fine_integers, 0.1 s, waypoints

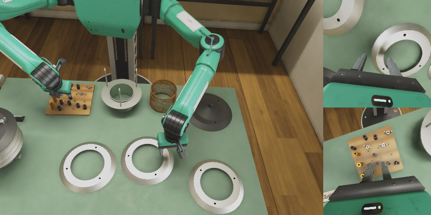R 542 -107 96, -38 0 -93, 0 100 0, 25. L 734 386 50, 0 1 -100, 26 -96 -1, 62. Camera 1215 336 945, -62 -1 -79, -11 99 8
54247,-10746,9609,22,-27534,-56,2545,73408,38570,4978,-31081,-4154,-15,6169

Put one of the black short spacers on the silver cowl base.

53512,-11022,8120,13,-27497,-54,2634,73432,38567,4956,-31163,-3941,47,6169
